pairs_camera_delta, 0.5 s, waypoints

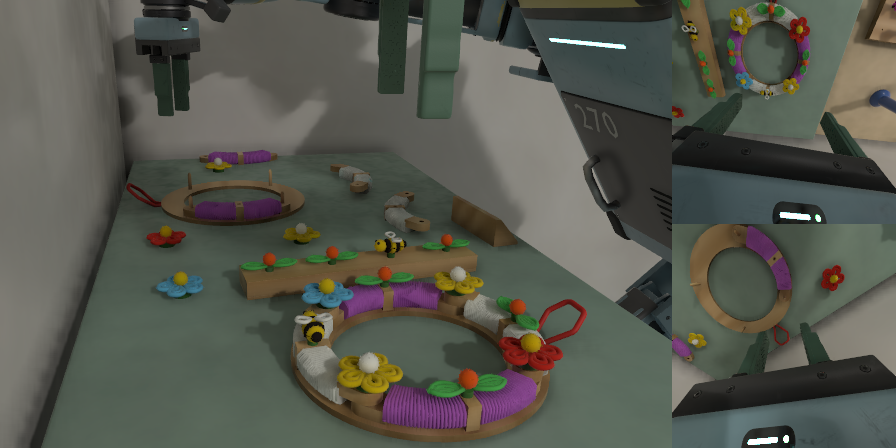R -237 -174 880, -2 94 33, -18 32 -93, 45. L 53 -97 427, -2 94 33, 14 33 -93, 110. Base. Camera 305, 2 -94 -33

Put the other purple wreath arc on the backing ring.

R: position x=+3 y=-39 z=+110 rotation rx=-1.6 ry=+54.4 rz=+19.3 | L: position x=+0 y=+0 z=+0 | base forward=+0 left=+0 turn_left=+0.0
